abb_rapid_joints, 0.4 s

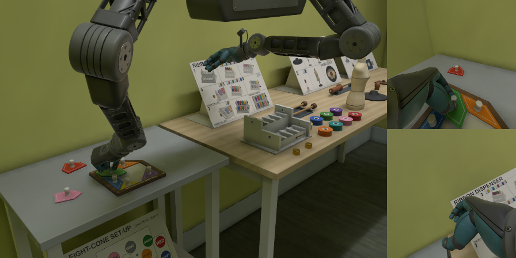R joints -48 14 -4 137 27 -25 46, 340 -143 275, 37 76 -54, 90 -44 0, 50, tips 15 14 124, 21 79 125, 4 79 126, -12 80 122. L joints -46 47 -22 105 -56 -40 157, 234 356 36, 41 -31 -86, -61 -79 0, 3, tips 15 -33 124, 16 -58 126, 7 -44 63, -10 -42 56. Torso joints 571. Base. Camera -777 756 580, 75 -55 -37, -60 -80 -2
T_ROB_R: MoveAbsJ [-47.7,14.3,-3.6,137.0,27.0,-24.9,46.4], vmax, fine, tool0;
T_ROB_R: g_MoveTo 49.8;
T_ROB_R: Set_thumb [15.0,14.3,124.5];
T_ROB_R: Set_index [21.0,79.0,125.2];
T_ROB_R: Set_middle [4.0,79.2,125.6];
T_ROB_R: Set_ring [-12.5,80.0,121.8];
T_ROB_L: MoveAbsJ [-45.7,46.8,-22.3,105.0,-55.6,-39.8,157.3], vmax, fine, tool0;
T_ROB_L: g_MoveTo 3.0;
T_ROB_L: Set_thumb [14.9,-32.9,124.3];
T_ROB_L: Set_index [15.8,-57.6,125.7];
T_ROB_L: Set_middle [6.7,-44.1,62.9];
T_ROB_L: Set_ring [-10.0,-42.2,56.2];
Set_torso [570.9];
Set_base [0.0,0.0,0.0];

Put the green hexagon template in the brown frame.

T_ROB_R: g_MoveTo 49.7;
T_ROB_R: Set_thumb [15.1,14.5,124.8];
T_ROB_R: Set_index [21.0,78.8,125.9];
T_ROB_R: Set_ring [-12.5,79.8,121.7];
T_ROB_L: MoveAbsJ [-45.1,46.5,-22.4,104.1,-55.7,-39.2,157.4], vmax, fine, tool0;
T_ROB_L: g_MoveTo 0.0;
T_ROB_L: Set_thumb [17.9,-43.9,120.3];
T_ROB_L: Set_index [17.7,-45.9,121.8];
T_ROB_L: Set_middle [6.7,-45.1,62.8];
T_ROB_L: Set_ring [-10.0,-42.7,55.7];
Set_base [0.0,-0.2,0.0];
